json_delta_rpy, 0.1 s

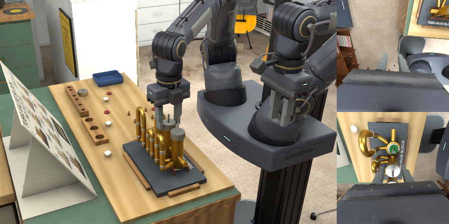R 422 114 1010, 0 0 -100, -99 -11 0, 46. L 267 378 1124, -1 0 -100, 0 -100 0, 29. Base. Camera 856 996 1583, -39 -79 -48, -90 44 1

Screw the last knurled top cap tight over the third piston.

{"right": {"position": {"x": 0.2, "y": -5.6, "z": 12.9}, "rotation": {"roll": 0.0, "pitch": 0.0, "yaw": 1.0}}}
